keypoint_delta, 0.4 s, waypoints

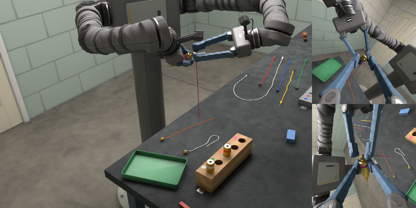R 68 429 989, 37 60 71, 24 68 -70, 17. L 104 406 979, -97 22 10, 3 -33 94, 30. Camera 1594, -4 52 86, 100 8 0

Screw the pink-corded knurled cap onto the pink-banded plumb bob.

R501493499498519486488496510 L485481491508533500525557534
